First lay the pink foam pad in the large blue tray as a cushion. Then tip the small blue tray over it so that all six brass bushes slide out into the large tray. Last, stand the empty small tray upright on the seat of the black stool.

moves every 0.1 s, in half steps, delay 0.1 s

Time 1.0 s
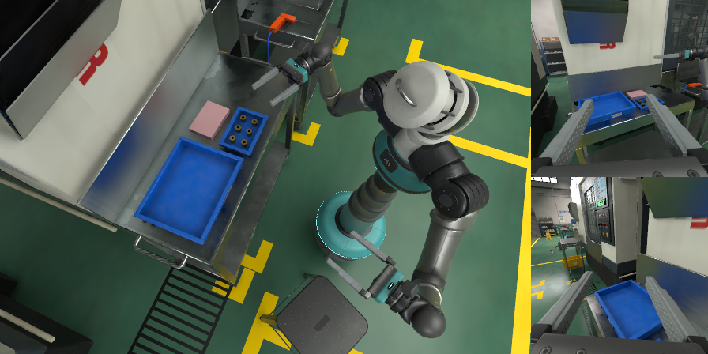C567 R493697397421507439440513579080e566756430 L542699283428507569569495572080e614750267

hold
R500506500 L500506500
R500518500e500518500 L500518500e500518500
R500536500e500536500 L500536500e500536500
R500548500e503546498 L500548500e501546502
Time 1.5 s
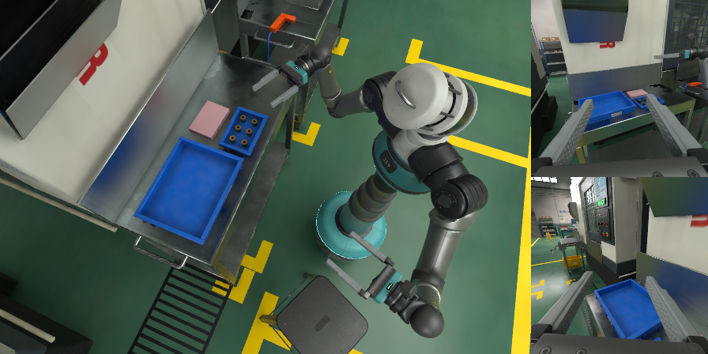C567 R493700397421507439440513579080e566758430 L542702283428507569569495573080e614751268

R500550500e507546496 L500550500e503546505
R500546500e505544497 L500546500e502544503
R500540500e498540501 L500538500e500540500
R500534500e493538504 L500534500e497538495
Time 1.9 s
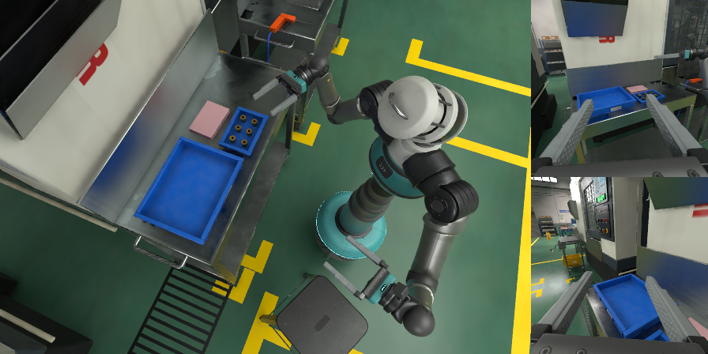C567 R493710397421507439440513579080e567768429 L542711283428507569569495572080e615761268

R500522500e487528510 L500524500e495530492
hold
R500502500
hold
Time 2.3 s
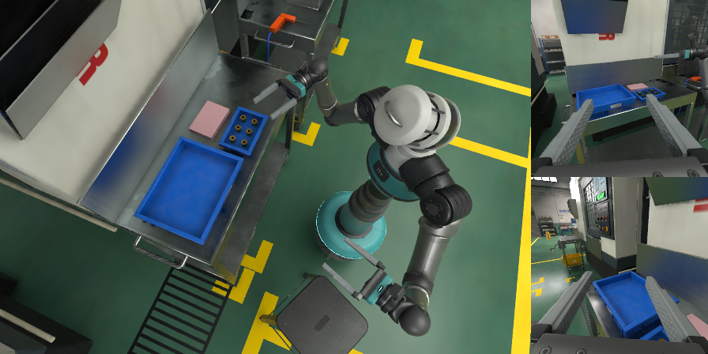C567 R493714397421507439440512579080e565773431 L542716283428507569569495572080e614768267

hold
hold
R484516517505502492500
R470534535511506484500
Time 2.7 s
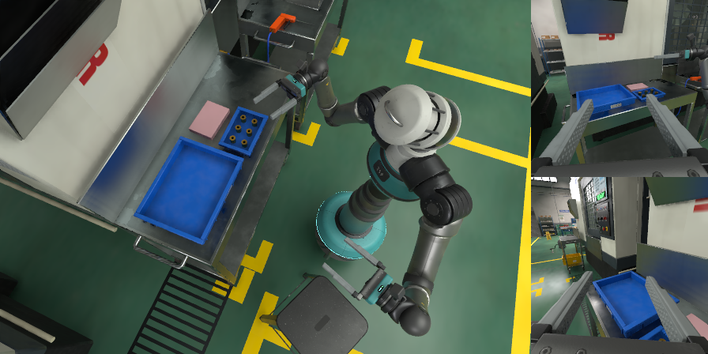C567 R493715397421507439440513579080e566773430 L542716283428507569569495572080e614767267

R458548550517508478500
R453554557519508477500
R451558561519510474500
R451558561521510473500
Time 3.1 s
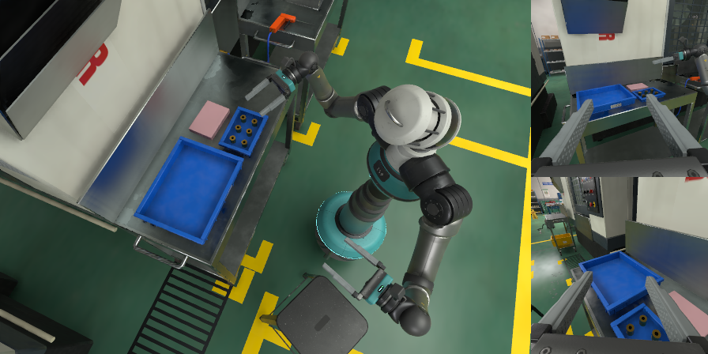C567 R484726409421528445446513583080e565768438 L542716283428507569569495572080e614767267

R453556560521510473500
R452558563519510474500
R452558563519510474500
R454556562519510474500
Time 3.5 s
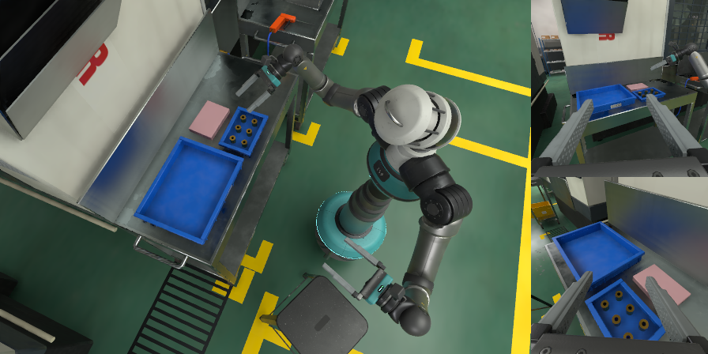C567 R473738422426550456455510589080e562760446 L542716283428507569569495572080e614767267

R454556562521510473500
R455554563521510473500
R453554565519510474500
R455552561519510477500
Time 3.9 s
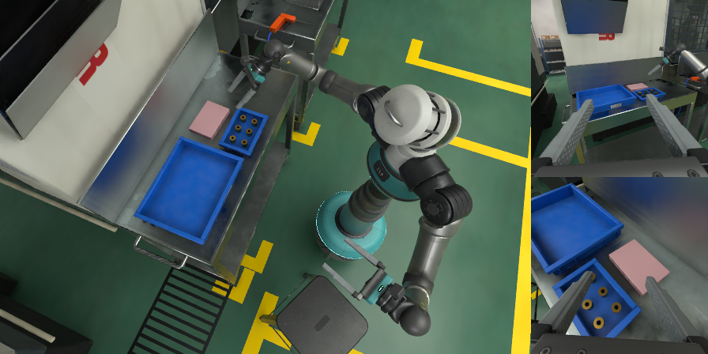C567 R463750436436571470463505593080e557749453 L542716283428507569569495572080e614767267

R463544551516508481500e468454508
R472532538514506484500e472464504
R483518522508504490500
R495506508
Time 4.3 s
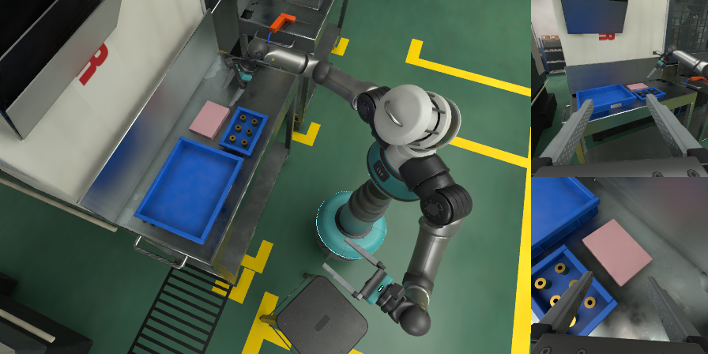C567 R456759446446582481468500595080e550739455 L542716283428507569569495573080e614767267

hold
hold
R491520501504500488500
R484542505509500476500
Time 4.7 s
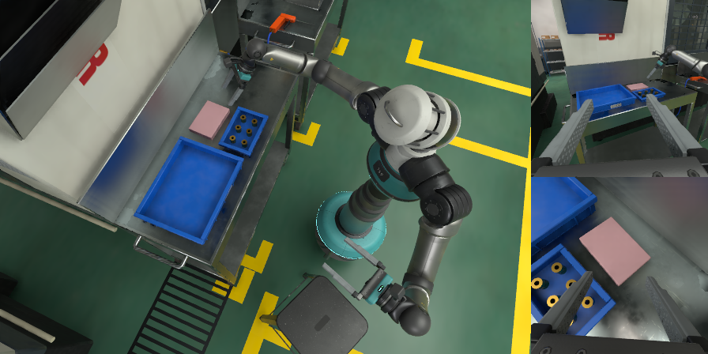C567 R455760446447583482468500595080e550738455 L542716283428507569569495572080e614767267

R484548512511500472500
R487548513510500470500
R488548507511500472500
R487552498510500475500
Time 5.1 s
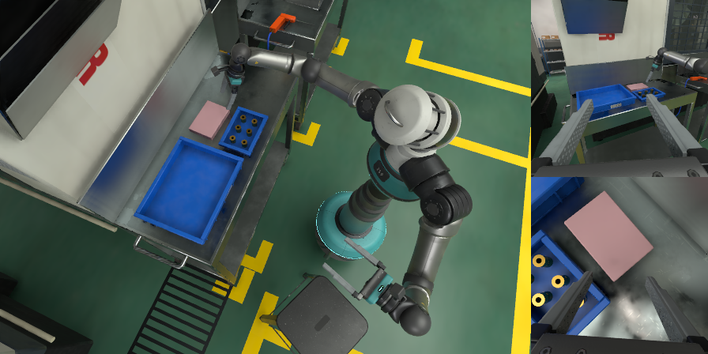C567 R452770449466593488468501595080e539731451 L542716283428507569569495573080e614767267

R491550494507500481500
R495546489506500487500
R495538489505500492500
R494532490
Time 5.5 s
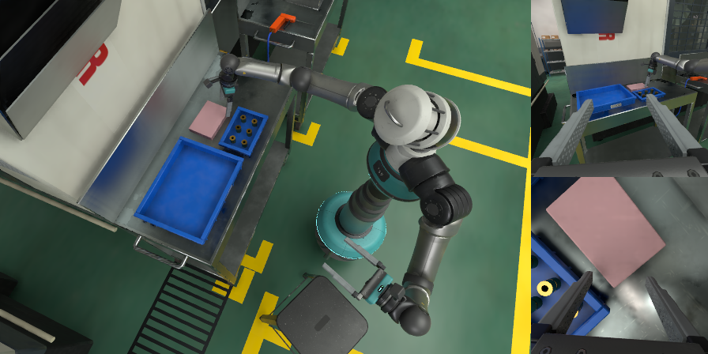C567 R451781447480598493468500595080e530732441 L542716283428507569569495573080e614767267

R494528490
R494526490500500500500
R496518493
hold
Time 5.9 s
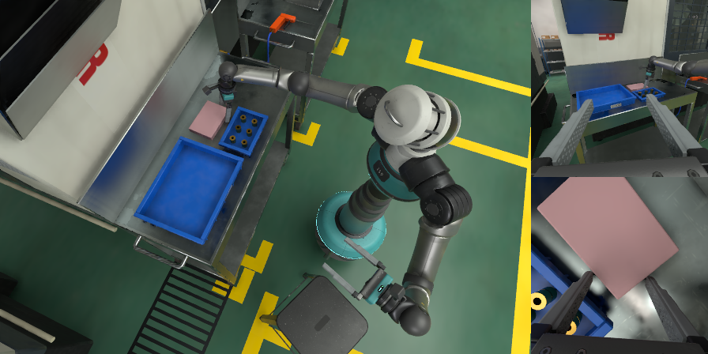C567 R449787445480598493468500595080e528733438 L542716283428507569569495572080e614767267

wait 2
R500500500
R500504500
R500508500
R500512500
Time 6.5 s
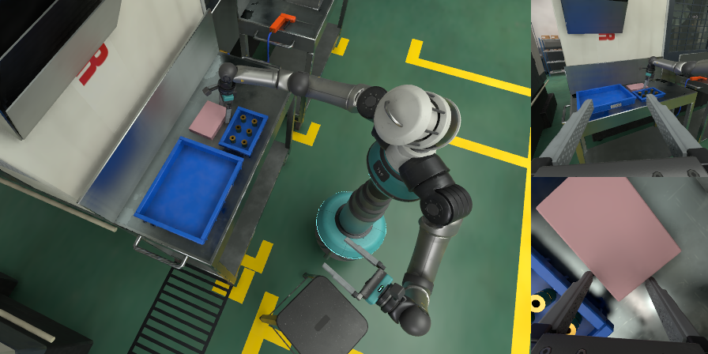C567 R449788445480598493468500595080e528734438 L542716283428507569569495572080e614767267

R500500500
hold
hold
hold
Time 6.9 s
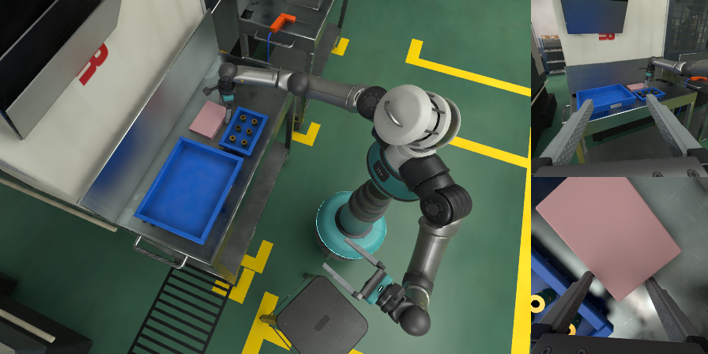C567 R449788445480598493468500595080e528734438 L542716283428507569569495572080e614768267

hold
hold
R500500500500500500460
R500500500500500500460
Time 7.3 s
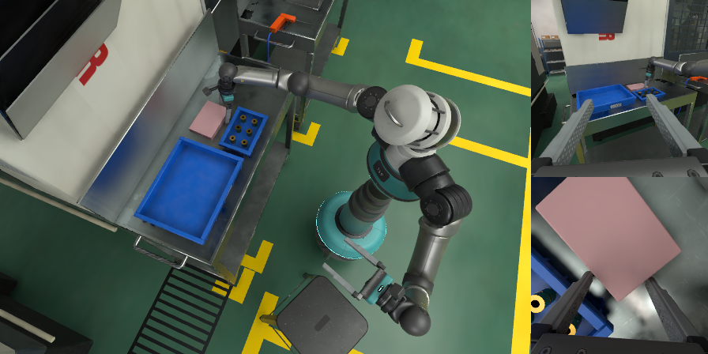C567 R449788445480598493468500595080e528734438 L542716283428507569569495572080e614767267

R500500500500500500460
R500500500500500500490
R500500500500500500490
R500500500500500500490
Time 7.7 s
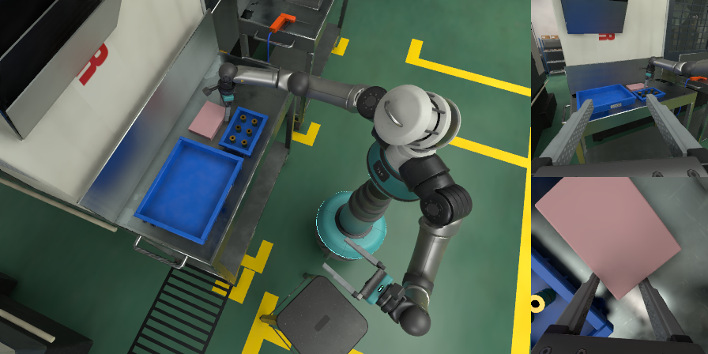C567 R449788445480598493468500595059e528734438 L542716283428507569569495572080e614767267

R500500500500500500490
R500500500500500500490
R500500500500500500490
R500500500500500500490
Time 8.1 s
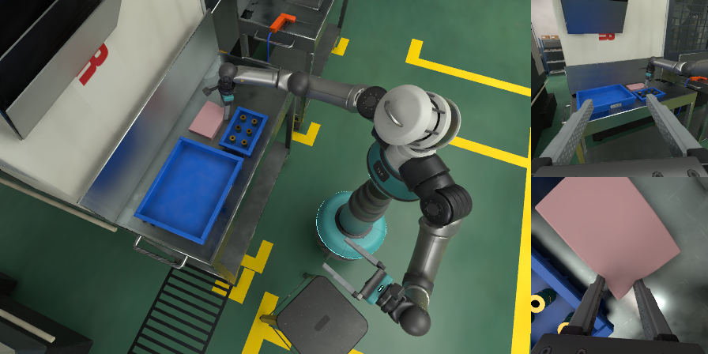C567 R449788445480598493468500595040e528734438 L542716283428507569569495572080e614767267

R500500500500500500490
R500500500500500500490
R500500500500500500490
R500500500500500500490
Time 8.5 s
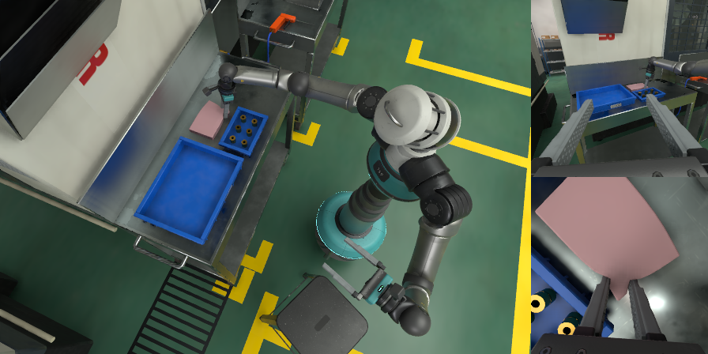C567 R449788445480598493468500595026e528734438 L542716283428507569569495572080e614767267

hold
hold
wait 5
R498470497496500509500
R495440492494500518500
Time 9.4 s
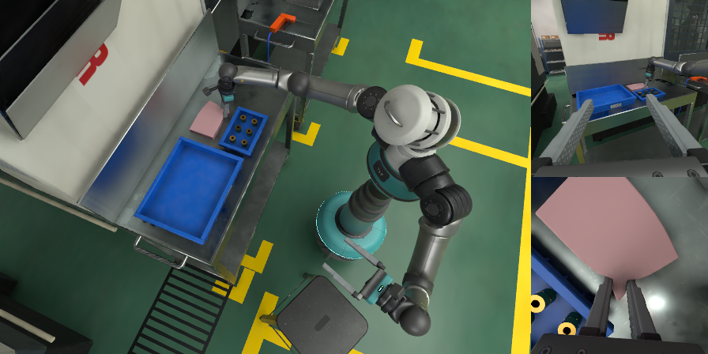C567 R449788445480598493468500595019e528734438 L542716283428507569569495572080e614767267

R494420490490500522500
R494414483490500525500
R493418462490498525500
R493432436492498521500
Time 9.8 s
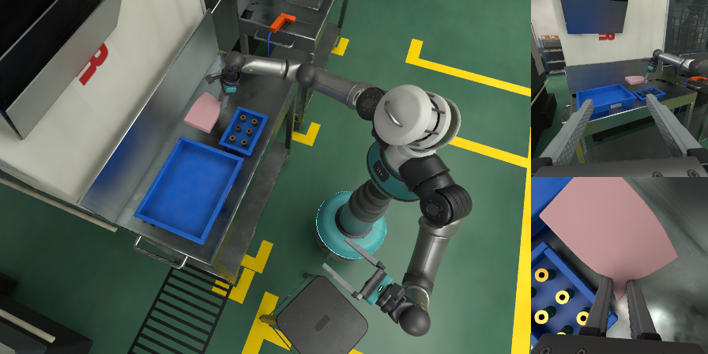C567 R448770442462592488468500595019e535732447 L542716283428507569569495572080e614767267

R494462414494498513500e500516493
R494486400495498508500
R495498393498496504500
R495500393499496503500
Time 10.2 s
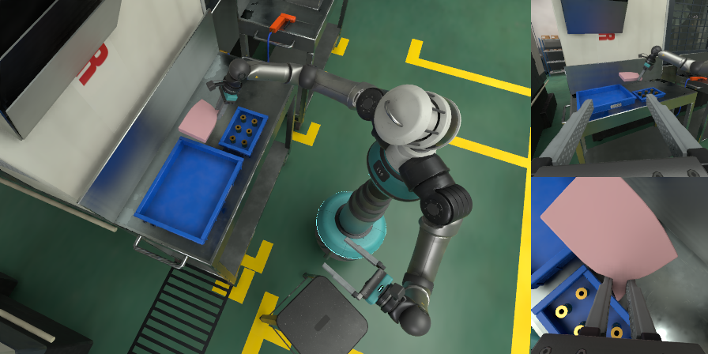C567 R446762422454587484467500594019e536734446 L542716283428507569569495572080e614767267

R496502392499498503500
R497502393498498504500
R497500393498496504500
R496500394
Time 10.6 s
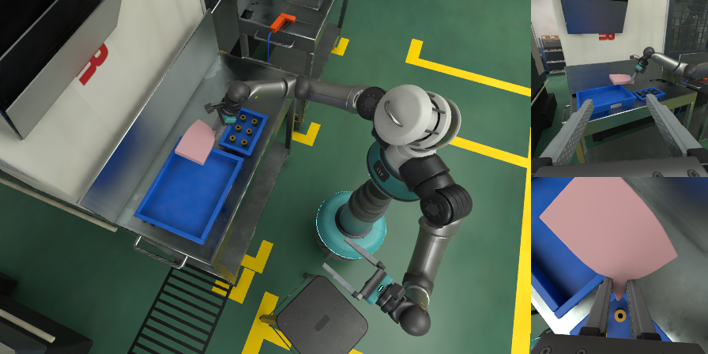C567 R445763399453586482465500594019e530739438 L542716283428507569569495573080e614767267

R496504394498496501500
R494512400e475518433
R496530418501498497500
R497550438503498493500
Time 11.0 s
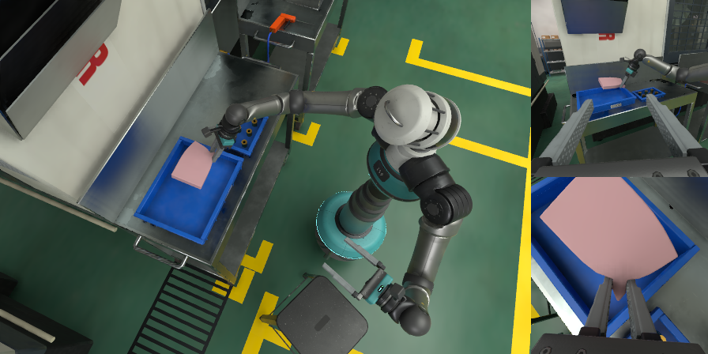C567 R444764377453586480462501593019e523742424 L542716283428507569569495573080e614767267

R496562463505500490500
R496566482504500488500
R496564490504500488500
R499556494505500490500
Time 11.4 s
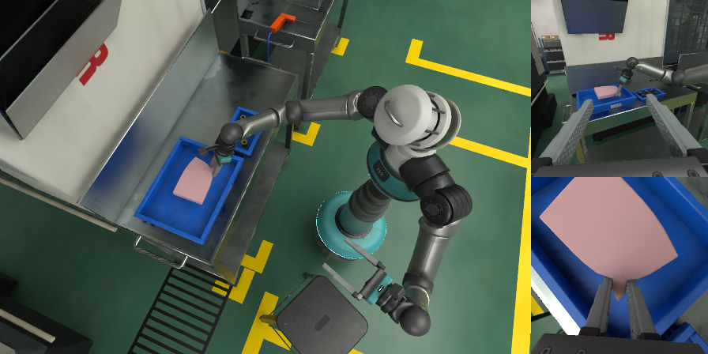C567 R443776370459590483462500593019e521744415 L542716283428507569569495573080e614767267

R500532496503500493500
R500510500
hold
hold
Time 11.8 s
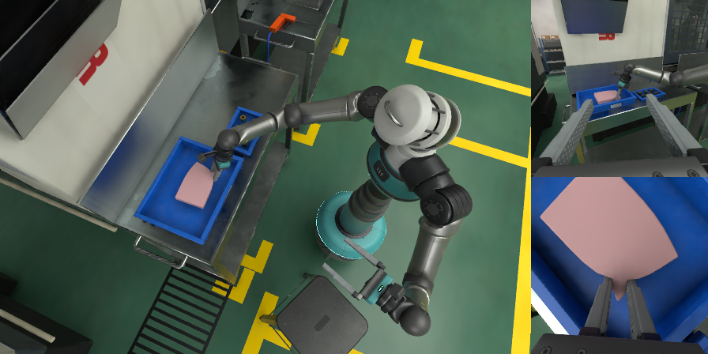C567 R443784369464592485462500593019e521745411 L542716283428507569569495572080e614767267

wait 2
R500500500500500500540
R500500500500500500540
R500500500500500500540
R500500500500500500540
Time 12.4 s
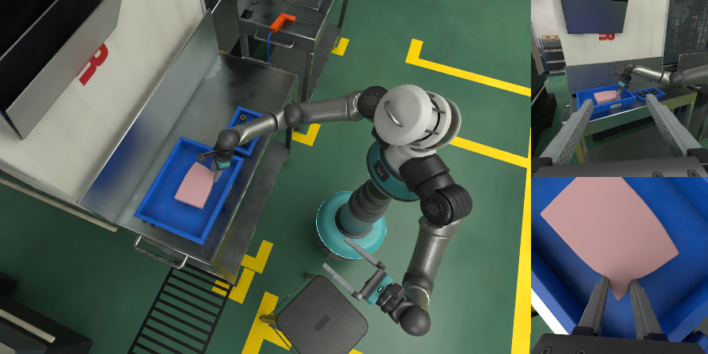C567 R443784369464592485462500593034e521745412 L542716283428507569569495572080e614767267

R500500500500500500536
hold
hold
hold
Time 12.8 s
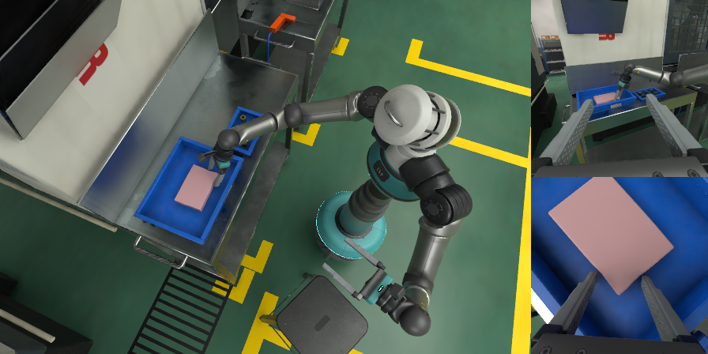C567 R443784369464592485462500593071e521745412 L542716283428507569569495572080e614767267

hold
hold
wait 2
R509492504
R520480509
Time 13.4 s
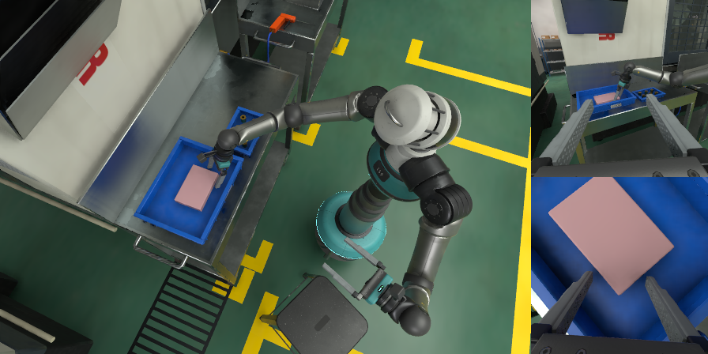C567 R443784369464592485462500593080e521745412 L542716283428507569569495572080e614767267

R526458512
R526436512500500500500
R526418512499500506500
R526414512496502509500e502488527
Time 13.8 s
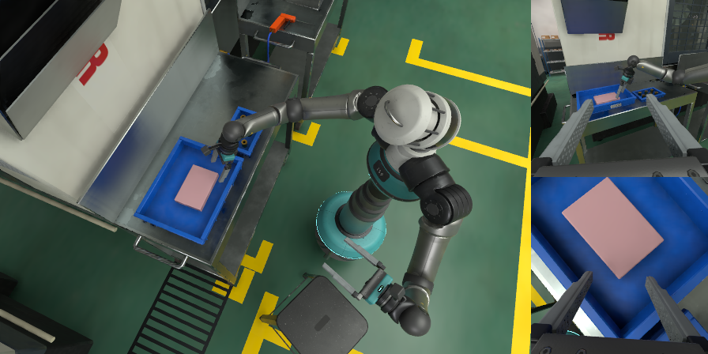C567 R448773371463592485462500593080e521744416 L542716283428507569569495572080e614767267

R527432521496512512500e511500529
R528458530497524514500e517506534
R529484536497532511500e520500544
R528502537498534508500e519498542
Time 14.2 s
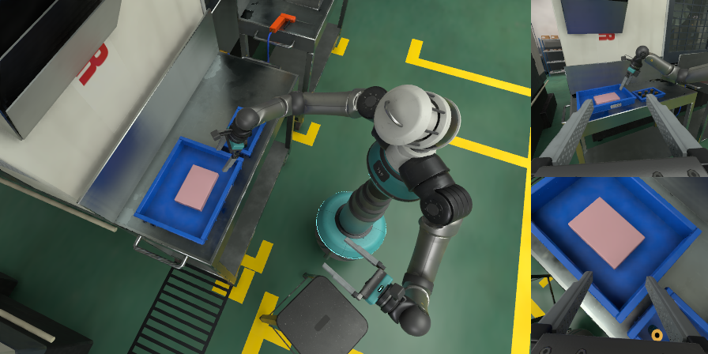C567 R455760376452587488474499597080e523743423 L542716283428507569569495572080e614767267

R526512538499536506500e516490542
R528516537500538504500e514482541
R528518537500536504500e514484534
R528518537500536504500e512486528
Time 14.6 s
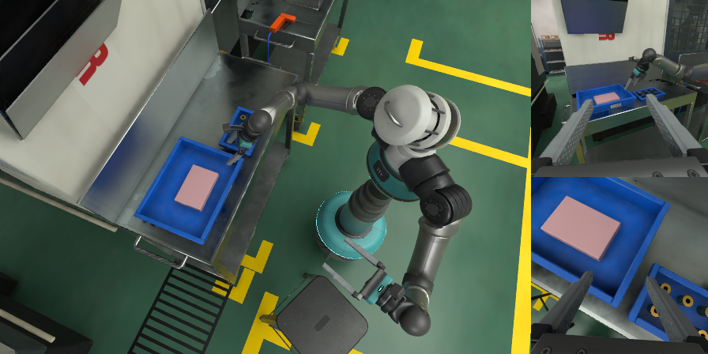C567 R461762384447584501501499600080e527741433 L542716283428507569569495572080e614768267

R527518540499538503500e510480527
R529516539499538503500e507476526
R528514537500534504500e507484519
R523512530500530504500e506490513
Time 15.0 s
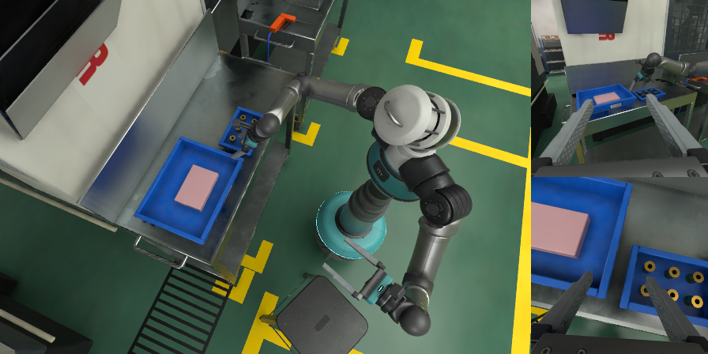C567 R467766392446583516528500596080e530737439 L542716283428507569569495572080e614768267

R514510519501518502500
R504504507500506500500
hold
hold
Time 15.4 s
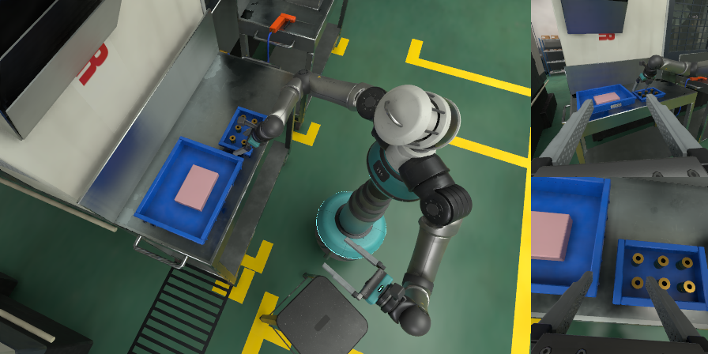C567 R470768396447582522539500592080e531735441 L542716283428507569569495572080e614768267

R494510501500500500460
R488522503500500500460
R484530505500500500460
R484530505500498500460
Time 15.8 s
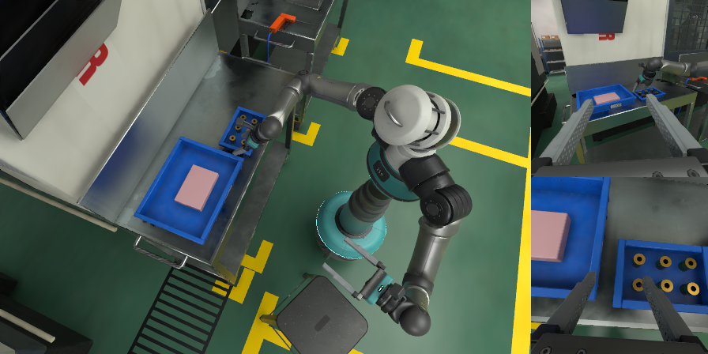C567 R468771396447582522539500592066e531736441 L542716283428507569569495572080e614768267

R484530505
R485530507
R487526506
R490522504
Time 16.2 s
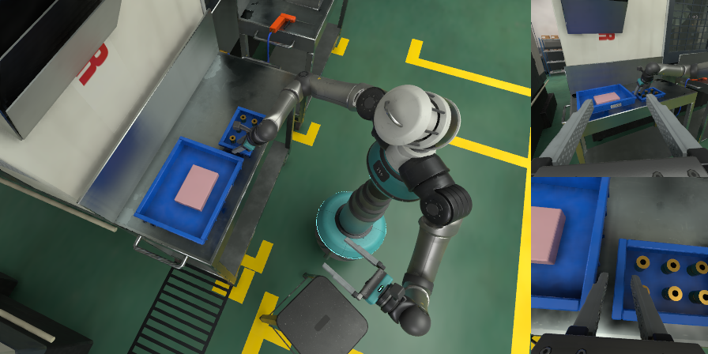C567 R465777398447582522538500592031e532738441 L542716283428507569569495572080e614768267

R492518503
R492516503
R490516504
R492516503
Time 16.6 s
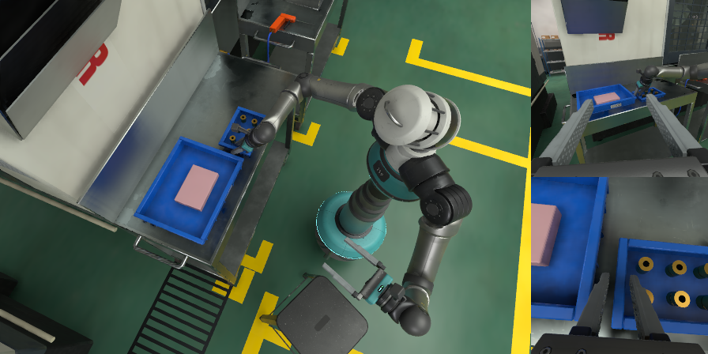C567 R463781398447582522538500592030e533739441 L542716283428507569569495572080e614768267

R493516504
R495516503
R497510502
hold
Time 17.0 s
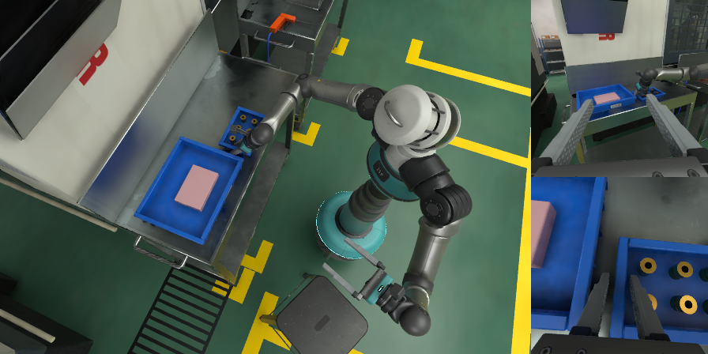C567 R461785399447582522538500593030e533740441 L542716283428507569569495572080e614768267

hold
R500498500500500500470
hold
hold
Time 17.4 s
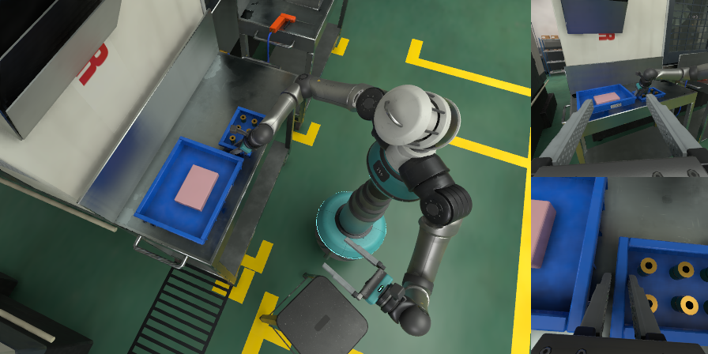C567 R461785399447582522538500593020e533740440 L542716283428507569569495572080e614768267

R499500498
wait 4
R499500498
hold
R499500498
hold
hold
R500474500
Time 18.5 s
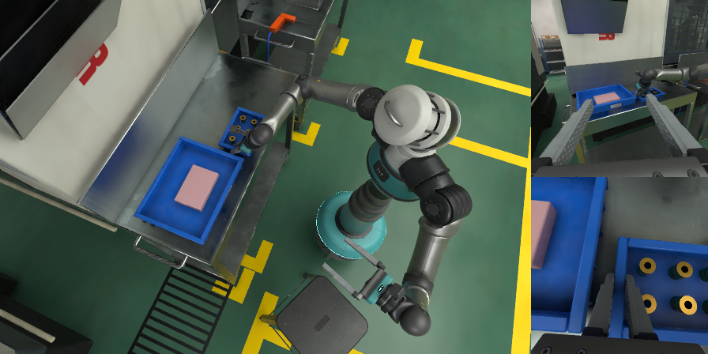C567 R461785399447582522538500592015e533740440 L542716283428507569569495572080e614768267

R500446500
R499426503
R499422498
R494426483503496501500
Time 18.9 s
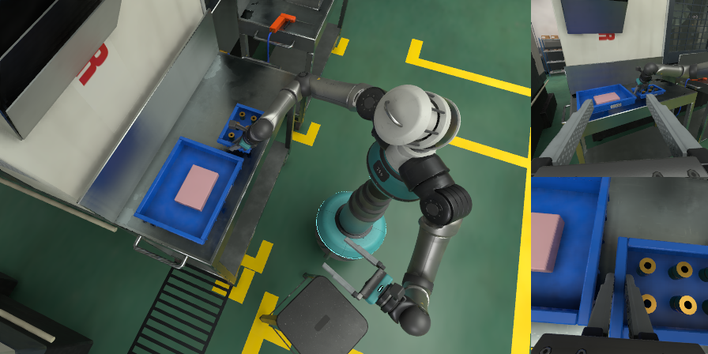C567 R461778399447582521538501593015e531737441 L542716283428507569569495572080e614768267

R491438459502492499500
R485462434502488499500e462484453
R479484417503484501500e461490442
R478494408503482501500e463492436
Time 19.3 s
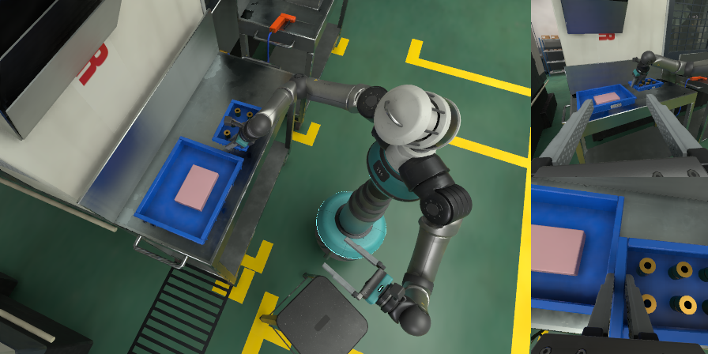C567 R459763390446582518533501594015e525734434 L542716283428507569569495572080e614768267

R478498403503482501500e465488437
R477496406503482501500
R477494406502482499500
R479496405502482499500
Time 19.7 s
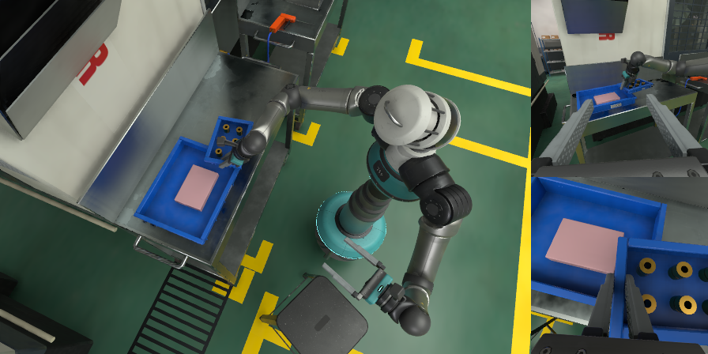C567 R454763373444582512522500598015e518732420 L542716283428507569569495573080e614768267

R479496405501484502500
R480496407501484502500
R479494405501482502500
R479494405503482501500
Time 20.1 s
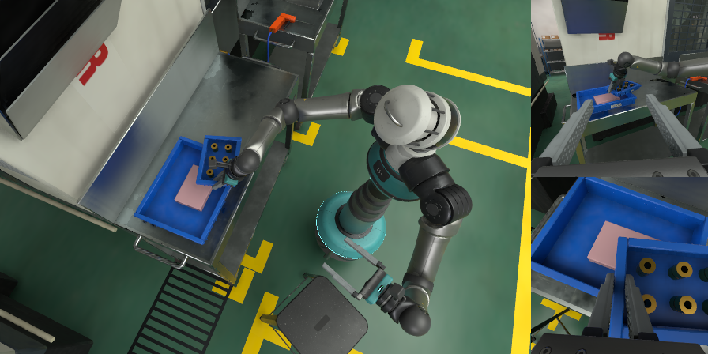C567 R448762349443582503507501600015e514731404 L542716283428507569569495573080e614767267

R479494409503484501500
R482496422501486502500
R486496440501488502500
R493496466
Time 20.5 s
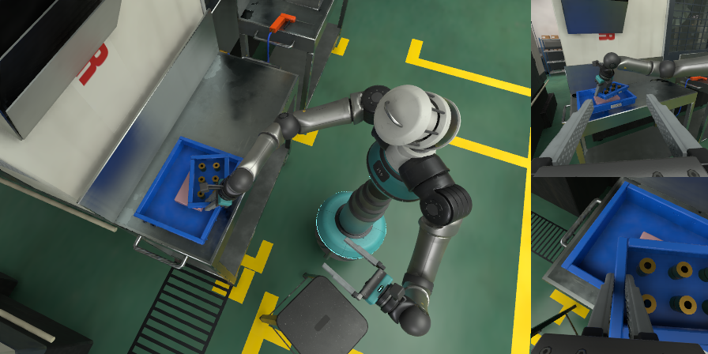C567 R443762330443582496495501600015e513728388 L542716283428507569569495573080e614767267

R498496489
hold
R499498503503500501500
R501498502
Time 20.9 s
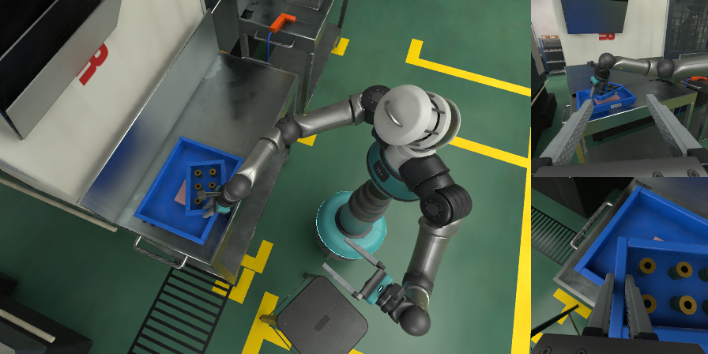C567 R442762325443582494492501600015e513726383 L542716283428507569569495572080e614767267

hold
R501496502504500502500
R499490498496500500500
R495474492483500499500
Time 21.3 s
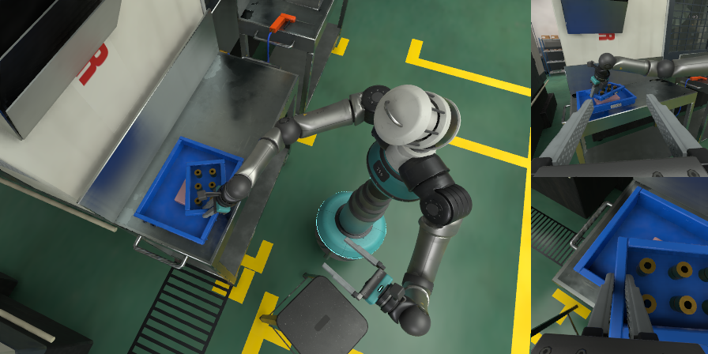C567 R442762325443582495492500600015e513726383 L542716283428507569569495572080e614767267

R493462488473500498500
R493458488467500497500
R492458491467500497500
R490456492467500497500
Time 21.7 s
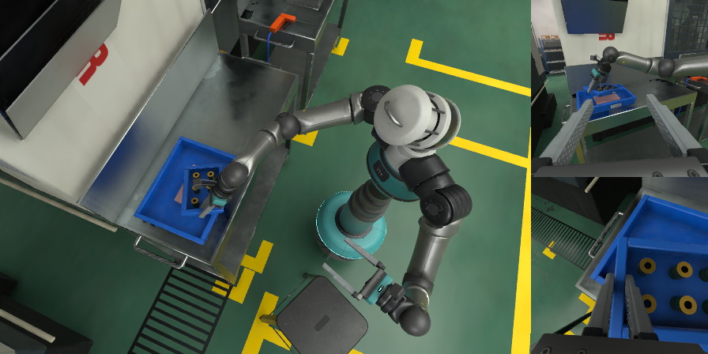C567 R440754323445580476492524597015e513726388 L542716283428507569569495572080e614767267

R490456495466500498500
R492460498466500498500
R490462504466500498500
R490462506467500497500
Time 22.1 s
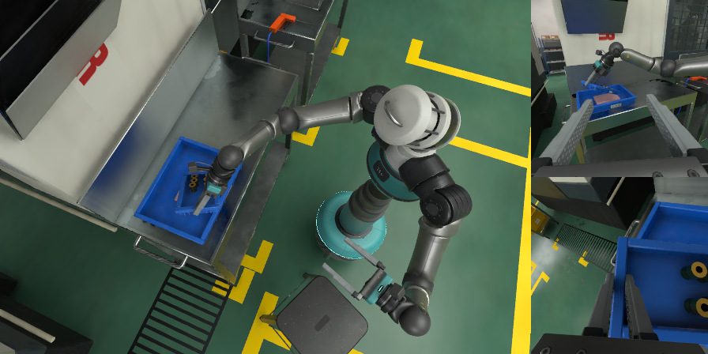C567 R438745322446571455493550587015e513728394 L542716283428507569569495572080e614767267

R489464509467500497500
R490466514467500497500
R490468518467500497500
R489470521466500498500
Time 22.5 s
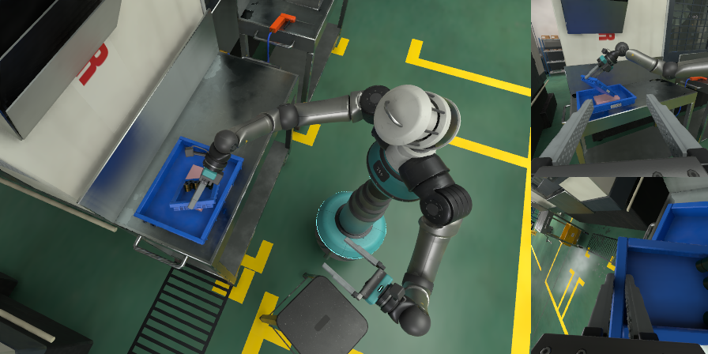C567 R436738324448558437494571570015e513731401 L542716283428507569569495572080e614767267

R490474522466500498500
R490476525467500497500
R490476530467500497500
R490478532466502498500
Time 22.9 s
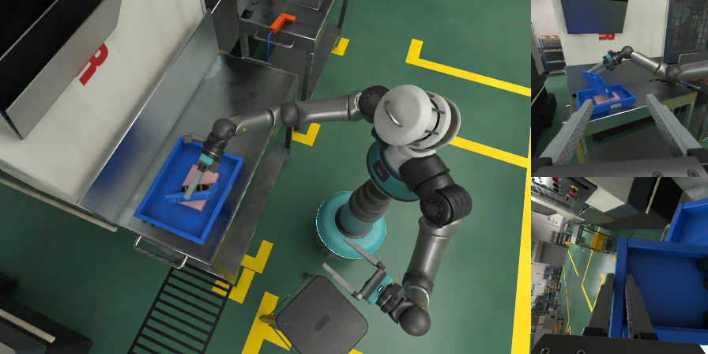C567 R433732330450540423496588548015e516736407 L542716283428507569569495572080e614767267

R489482535466502498500
R491484539465500496500
R491486543465500496500
R491488543465500496500
